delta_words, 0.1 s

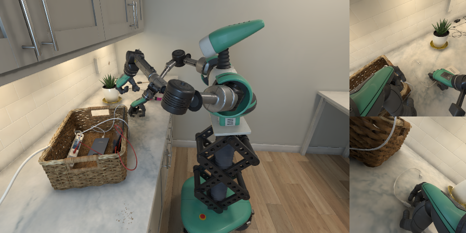R -234 584 1085, -5 99 -11, -99 -6 -12, 14, tips 17 27 106, 17 68 108, 6 44 74, -10 40 66, -22 39 60. L -229 366 950, 22 93 29, 97 -18 -14, 29, tips 16 -16 107, 16 -77 108, 6 -43 74, -10 -40 66, -21 -39 60. Base. Camera 1494, 0 47 88, 100 -1 0

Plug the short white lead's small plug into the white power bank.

R left 1 down 2 tipaway 0 close 6t500504501i500496500m500500500r500500499l500500500 L left 1t500500500i499500500m500500500r500499500l500500500 B500500500
